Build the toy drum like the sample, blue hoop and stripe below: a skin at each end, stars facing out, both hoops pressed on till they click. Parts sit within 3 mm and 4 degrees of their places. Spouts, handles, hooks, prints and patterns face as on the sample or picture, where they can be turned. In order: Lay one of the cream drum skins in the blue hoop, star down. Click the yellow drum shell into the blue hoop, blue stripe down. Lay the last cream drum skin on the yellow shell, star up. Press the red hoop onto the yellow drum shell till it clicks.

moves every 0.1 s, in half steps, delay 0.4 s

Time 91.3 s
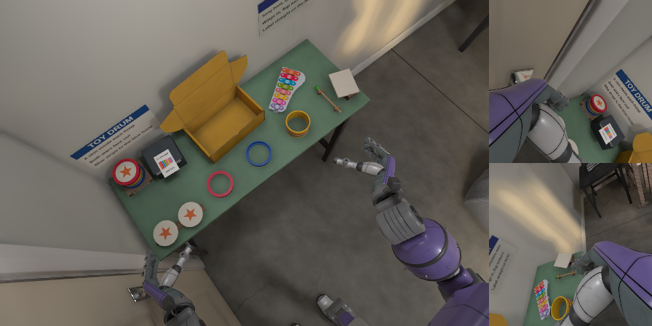C571 R557692319435540565576536553096t515488623i521606624m504606625r487607622e616707235 L441695258505549587592464514096t515512623i521394624m504394625r487393622e494710169

hold
Rt500499499i500502499
Rt500492497i500509496m500505498r500503499
Rt499485492i500518489m500514492r500509495
Rt501480487i500521486m500516489r500515490
Rt500484488m500515488r500516488
Rt500491492i500509492m500509492
Rm500507494r500508493
Rt500498497i500502497r500506495
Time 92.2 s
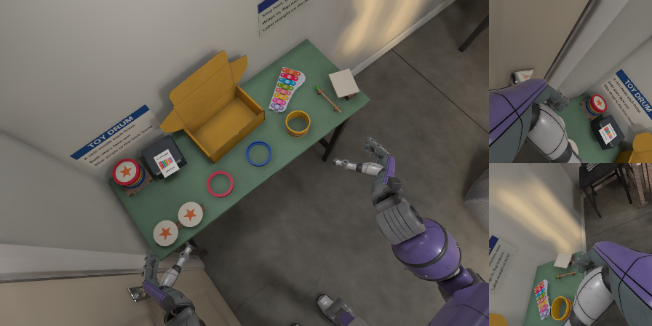C571 R557692319435540565576536553096t515480620i521614621m504612622r487610620e616707235 L441695258506548587592464514096t515512623i521394624m504394625r487393622e494710169

Rm500503498
B501499500
B502496500
B505492500
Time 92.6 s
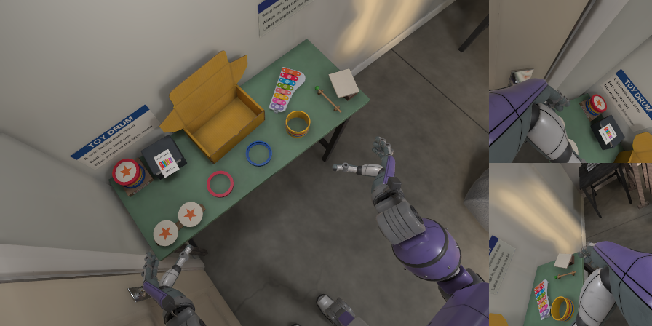C571 R557692319435540565576536553096t515465608i521629608m504628610r487627608e616707235 L441695258506548587592464514096t515512623i521394624m504394625r487393622e494710169

B508489500
B510485500
B512481500
B514478500
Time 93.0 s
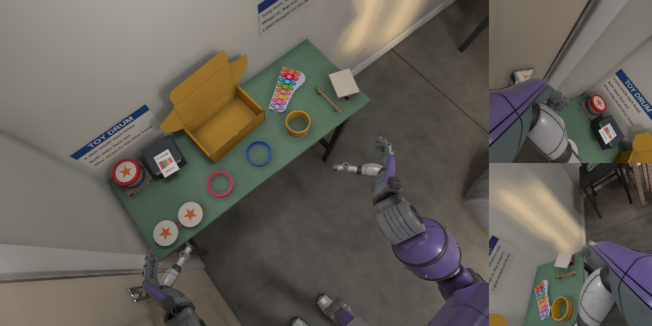C571 R557692319435540565576536553096t515464606i521630607m504630608r487631604e616707236 L442695258506548587592464514096t515512623i521394624m504394625r487393622e495710170

B516475500
B518472501
B520469501
B521468500
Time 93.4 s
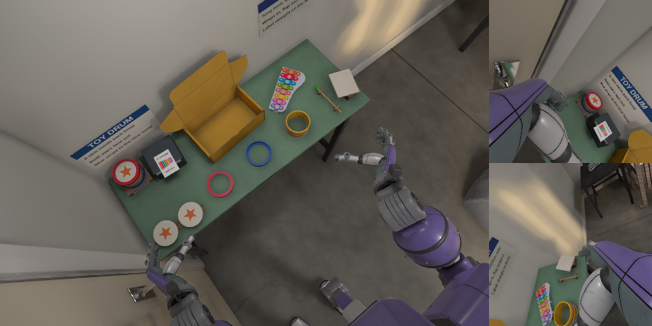C571 R558692327436540565576536553096t515464606i521630607m504631608r487631604e618707243 L443695265506548587592464514096t515512623i521394624m504394625r487393622e496710177

B523465500
B524464500
B525462500
B525462500
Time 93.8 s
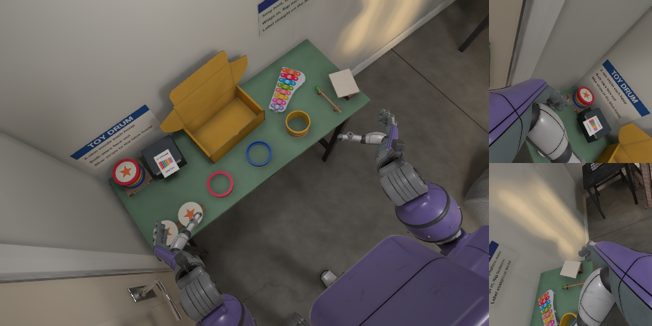C571 R562692340435540565576536553096t515464606i521630607m504631608r487631604e621707256 L446695279505548587592464514096t515512623i521394624m504394625r487393622e500710190

B525462501
B525462501
B524462500
B524462500
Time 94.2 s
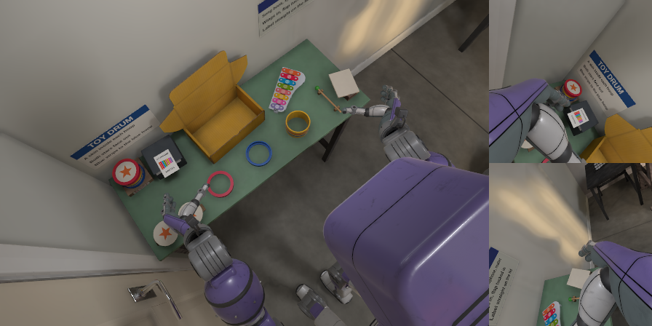C571 R566692359435540565576536553096t515464606i521630607m504631608r487631604e625707275 L451695297505549587592464514096t515512623i521394624m504394625r487393622e504710209

B524464500
B523465501
B522467501
B521468500
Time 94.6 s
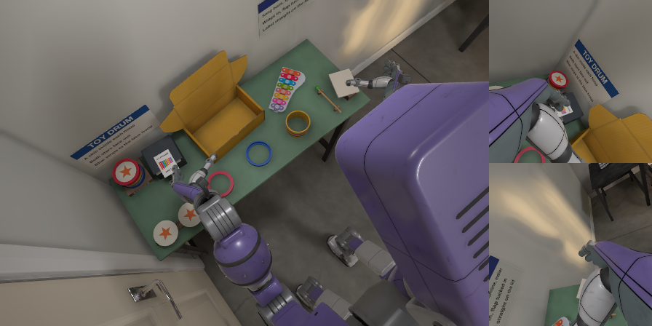C571 R570692378435540565576536554096t515464606i521630607m504631608r487631604e630707294 L455695316505548587592464515096t515512623i521394624m504394625r487393622e508709228

B519470500
B517473500
B515477500
B513480500
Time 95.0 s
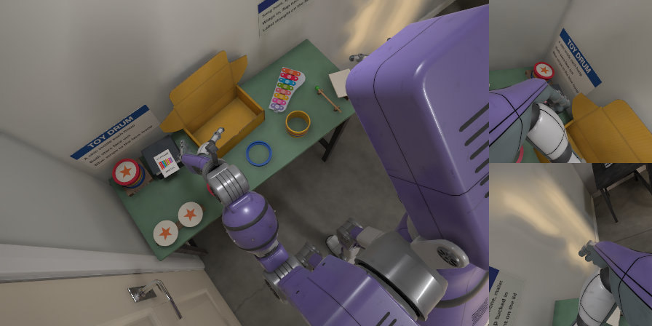C571 R574692396435540565576536554096t515464606i521630607m504631608r487631604e634707312 L459695334505549587592464515096t515512623i521394624m504394625r487393622e513710246

B511484500
B509487500
B506491500
B503495500
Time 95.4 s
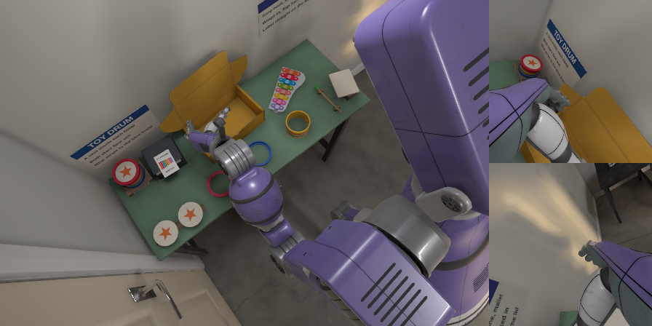C571 R578692410435540565576536554096t515464606i521630607m504631608r487631604e637707326 L463695348505549587592464515096t515512623i521394624m504394625r487393622e516709260

hold
hold
hold
hold
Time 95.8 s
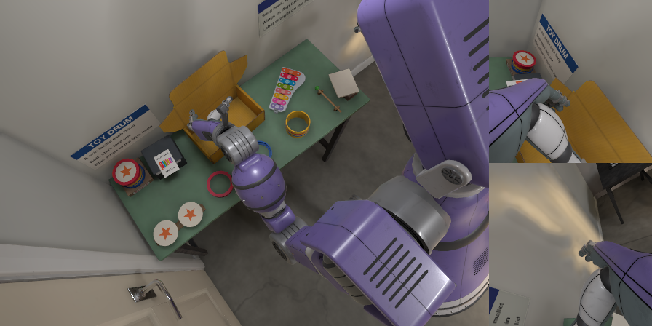C571 R579692417435540565576536554096t515464606i521630607m504631608r487631604e638707333 L464695355505549587592464515096t515512623i521394624m504394625r487393622e517709267

hold
R496508499498498496500t500503503i500497503m500496503r500497503 L497504494496500504500t500497501i500503501m500503500r500503500e491500489
R489516498497496492500t500509508i500491508m500491508r500491508 L497510486490500508500t500492501i500508501m500509500r500509500e481498477
R479526497495492487500t500512510i500489510m500488510r500488510 L492518476484500512500t500488501i500511501m500512500r500512500e471496463
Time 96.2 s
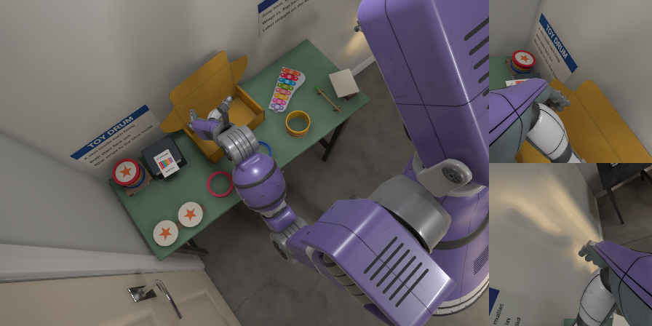C571 R579692417435540565576536554096t515464606i521630607m504631608r487631604e639707333 L464695355505548587592464515096t515512623i521394624m504394625r487393622e518710267

R471536493494490483500t500510507i500488509m500488509r500488509 L490524469477500519500t500488500i500512500m500512500r500512500e477496460
R467544489492488479500t500507505i500488508m500488508r500488508 L488530462474498525500t500489500i500511500m500512500r500512500e488500459
R465546487492486479500t500505502i500492504m500494503r500494504 L490534461474498525500t500488500i500511500m500512500r500512500e507506469
R465546485492484482500t500504502i500495503m500496503r500496502 L491536462474496525500t500487500i500511500m500512500r500512500
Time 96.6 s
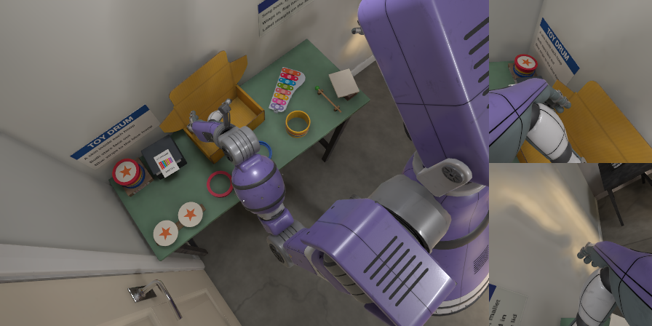C571 R578695417436544563576534555096t515469612i521624612m504624614r487625610e638707334 L464696353503553585593468516091t515506624i521401626m504400625r487400622e516709265

R465544479492484482500t500504502i500498501m500498501r500498501 L491538462474494525500t500488500i500511500m500512500r500512500
R463542475495484482500t500503502i500498501 L493542461476494527500t500490500i500512500m500512500r500512500
R463542472496484483500t500506501i500493502m500495501 L494544462476494527500t500491500i500512500m500512500r500512500
R463542469496484483500t500499499i500501500m500499500e496500504 L494544462477494528500t500491500i500512500m500511500r500511500
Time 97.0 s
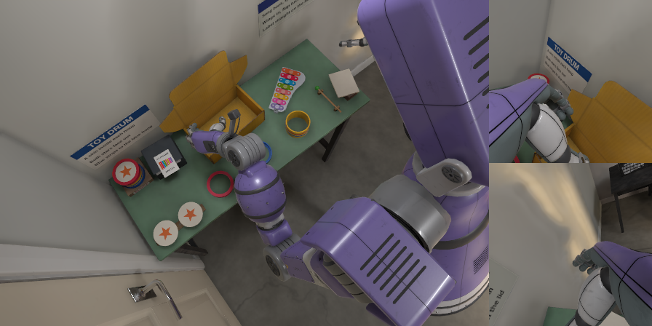C571 R570705414437556554575526560096t515479618i521611621m504612622r487613619e637707337 L461704345491567573597489522060t515491624i521416626m504416625r488416622e513709257

R463540469497482486500t500500501i500502499m500501499 L497546462477492528500t500490500i500506500m500505500r500505500
R463538466497482486500t500499501 L498548460477492528500t500496500i500504500m500504500r500503500
R464536462498482487500m500501500 L497548462477494528500t500496500e511500467
R463538461499482489500t500501500 L498550460477494528500t500497499i500504499m500503499e510498468
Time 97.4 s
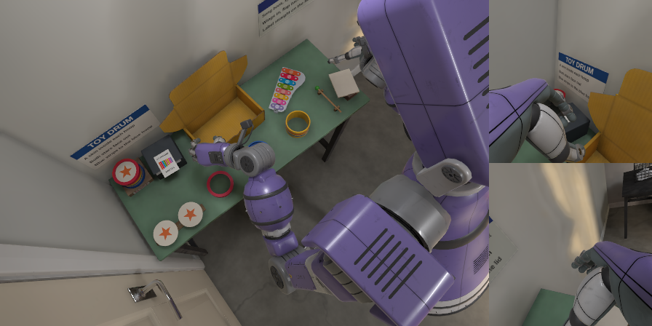C571 R562715408440566544571519568096t515485621i521606623m504608624r487611620e635708337 L458713336473576559596513526032t515478625i521431626m504431625r488431622e516710249

R463538461499482489500 L500552459477494528500t500498500i500501500m500501500e514498472
R464534459501482490500 L500552459479494529500e514498475
R464536456500480492500 L502554456477494531500m500499500e512498475
R464536456500480492500 L502552453479496529500i500499500
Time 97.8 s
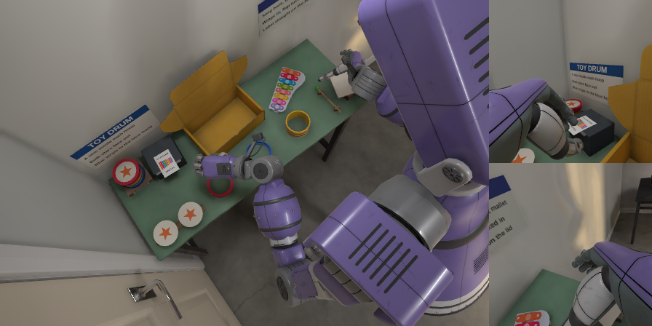C571 R554723400442573535562513577096t515484621i521609622m504610623r487611620e633708337 L457723327454577544589538526019t515471625i521437626m504437625r488436622e520711241

R461534456502482491500 L501552452479498529500
R461534454502482491500 L501552449479498529500
R463534455501482493500e487504496 L500552446479500529500
R463534455501480493500 L500552443480500531500
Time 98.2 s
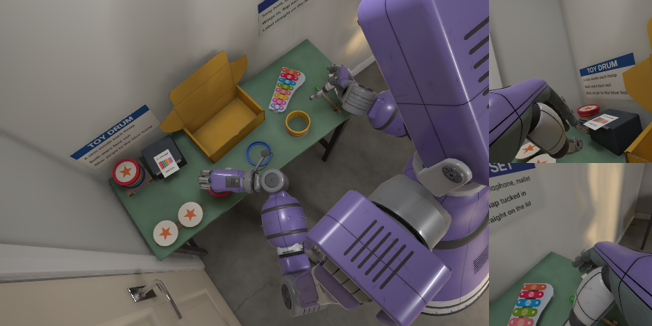C571 R547731391443578527552508585096t515484621i521609622m504610623r487611620e632709335 L457735317436571529577560522017t515470625i521437626m504437625r488436622e522710235

R463534455501480493500 L500552441480502531500
R463534455501482493500 L500548441482502529500
R466532458501482493500 L499544445481502526500
R473524467501486496500e487502499 L501534457485502519500
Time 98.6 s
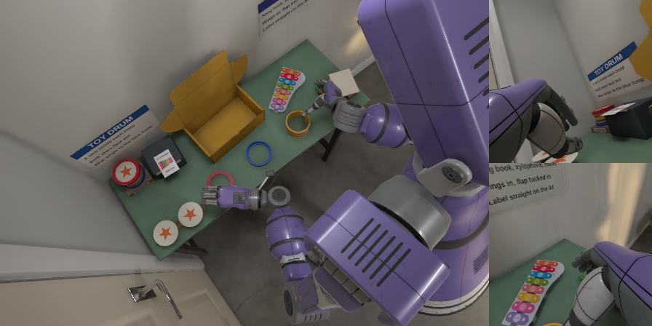C571 R538739381445581521540504592096t515484621i521609622m504610623r487611620e628710333 L456745305421558518561579511018t515470625i521437626m504437625r488436622e524709231

R482514478501492499500 L500522470491500513500
R492506490501496499500 L499510486
R498502496 L500504497
hold
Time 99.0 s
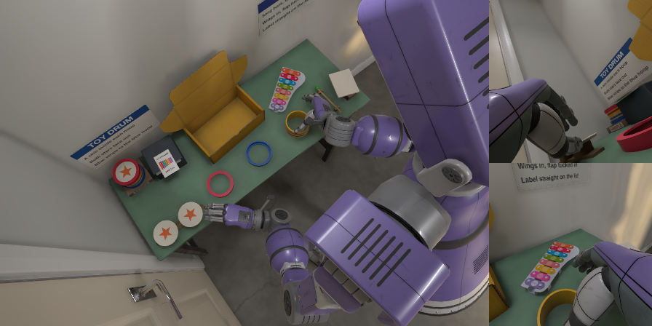C571 R530746371447584514527501596096t515484621i521609622m504610623r487611620e624712331 L456755293410542513542591498018t515470625i521437626m504437625r488436622e523709230

hold
R499516501t500503502i500499501m500497502r500497502 L482504502
R499530501t500508503i500494503m500492502r500491502 L462508503497500500500
R499534501t500512503i500489504m500488502r500487502 L452506505
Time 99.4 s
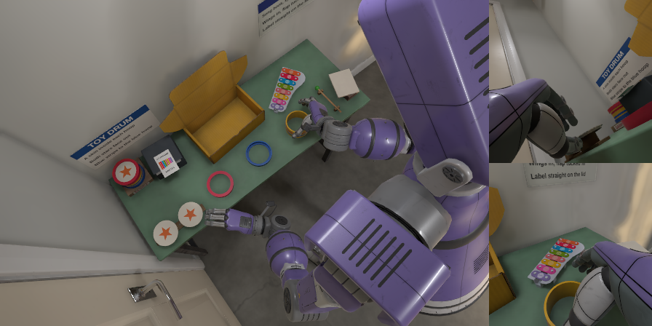C571 R529747369447584514525500597096t515484621i521609622m504610623r487611620e623712331 L456757290409539512539592496018t515470625i521437626m504437625r488436622e523709231

R499528501t500511502i500489503m500489501r500489500 L454500506
R500518500t500506501i500492501m500488500r500488500 L465500506
R500508500t500501500i500490500m500489500r500488500 L480500504
Rt500503500i500490500m500489500r500488500 L493500502
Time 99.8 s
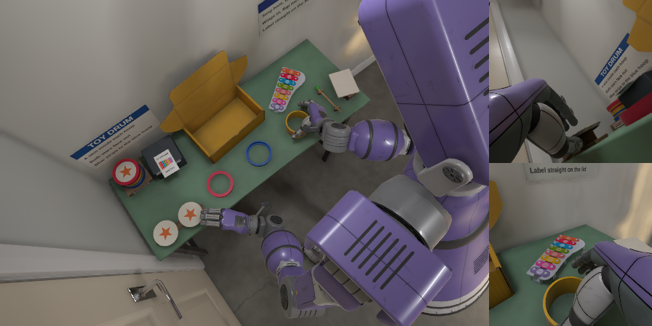C571 R529752369447584514525500597096t515489623i521606624m504605625r488604621e623712330 L450758290409539511538592495018t515470625i521437626m504437625r488436622e521709233

R500502500t499500500i500490500m500502500r500495500
Rt499505501i500501500m500500499r500501500 L499500499
Rt500515502i500499500m500498499
Rt500523502i500495501m500494500r500499500
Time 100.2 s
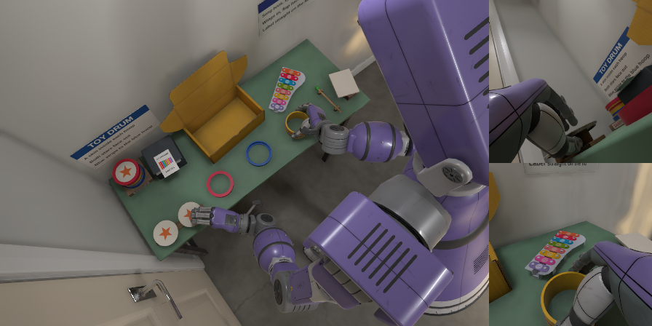C571 R529755369447584514525500597081t516496624i521592626m504591626r488588622e623712330 L444758291409539511539592495018t515470625i521437626m504437625r488436622e518709236

Rt500522501i500490500m500493500r500497500
Ri499489500m500491500 Lt499496500i500504500m500502501r500503500
Rr500496500 L496494502t499494500i500506500m500504500r500505500
L493488502i500506500m500505500r500505500
L489480501t500491499i500506500m500506500r500505500
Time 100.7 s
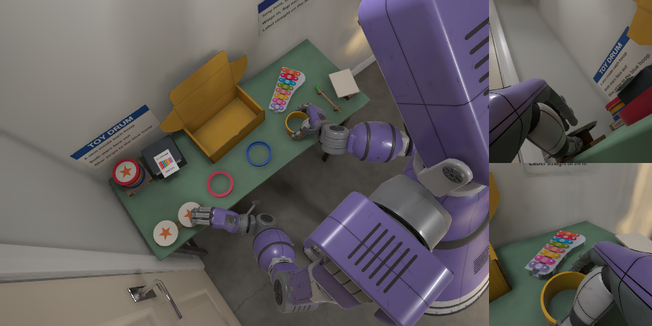C571 R529755369447584514525500597078t516498625i521591626m504592625r487588622e623712330 L444758291409539511539592495018t515470625i521437626m504437625r488436622e518709236

L486476501t500489499i500506500m500505500r500505500
L484472499t501486498i500506500m500505500r500505500
L483468501t501482497m500506499r500506500
L484466499t501480496i500504498m500502499
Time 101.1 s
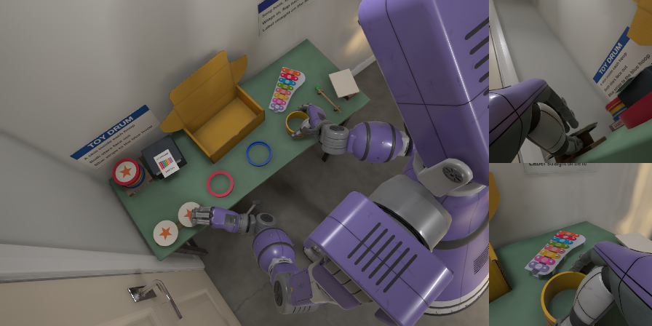C571 R529755369447584514525500597077t516499625i521590626m504592625r487588622e623712330 L444757292409540511539592494015t515471626i521442626m504440625r488440622e517709235

Rt498519500r501496500 L484464499t501474494i499506498m500502499
L486476501t502473493i499506497m500502499
Lt501485495i499510496m500503499r501503498
Lr501504498
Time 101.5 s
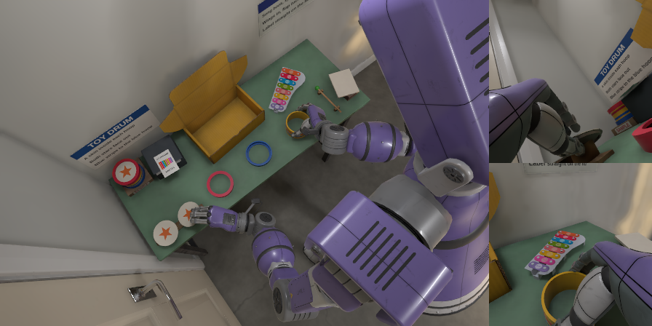C571 R529755369447584514525500597077t516499625i521590626m504592625r487588622e623712330 L443753292409541511540591494014t514476627i521448626m504447625r487446622e517708231

Lt501487496r500503499
R500500500 Lr500501499
R500492500 L500494500r500501499
R500482500 L500488500
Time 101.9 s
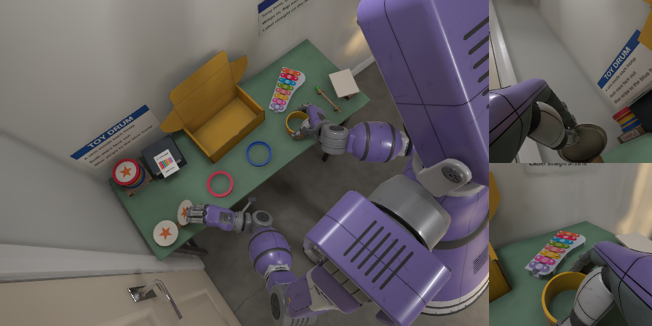C571 R528755369447584514525500597076t516499624i521590626m504592625r487588622e623712330 L441748292409539511539592495000t515461625i521449626m504448625r488449622e515706229

R500464503e502498513 L500480500503502494500
R500452506 L502472504504502487500
R499450510 L502468510505506480500
R499456516500500503500 L505468515506508473500
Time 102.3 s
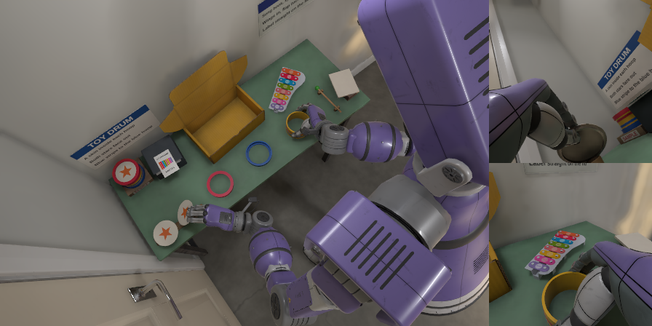C571 R529755369447584514525500597076t515499624i521590626m504592625r487588622e623712330 L441747292409539511539592495000t515461625i521449626m504449625r488449621e516706229

R498462523 L509470519508512467500e485476460
R498470526 L512474525508512467500
R497474530 L514478529507512466500
R497476536501500501500 L514480532507512466500
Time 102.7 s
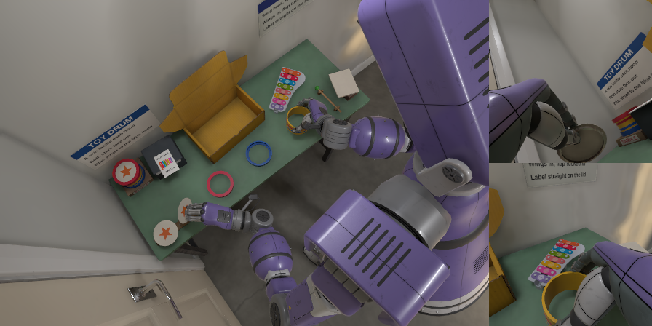C571 R529746370447584514525500597076t515499624i521590626m504592625r487588622e623712332 L442742293413547514547588496000t515461625i521449626m504449625r488449621e515704223

R497480538 L517486535507510466500
R498482541 L519488539507510463500
R499484543501500499500e494492530 L520490540504508463500e475492510
R499484543e496492531 L522492541503506462500e473496518
